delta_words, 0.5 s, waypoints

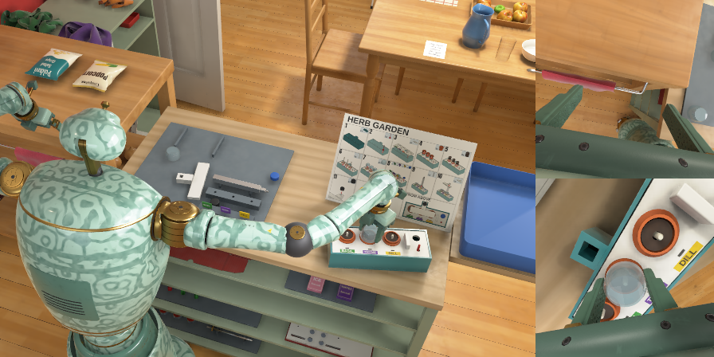R 333 1297 1044, -1 100 0, 67 1 -74, 51. L -683 1164 1350, 14 90 41, 95 -1 -31, 110. Base. Camera 1391, 1 72 70, 100 -2 0

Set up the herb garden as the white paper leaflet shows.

R down 5 close 10 L right 0
